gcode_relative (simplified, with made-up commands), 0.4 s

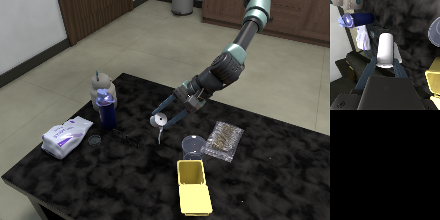R 454 -197 206, -26 -60 -75, 63 48 -61, 40. Camera 1000 -361 735, -72 23 -66, 30 95 0

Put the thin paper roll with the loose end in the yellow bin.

G91 G1 X78.3 Y24.9 Z15.5 A-1.3 B-25.4 C-8.8 S36.6
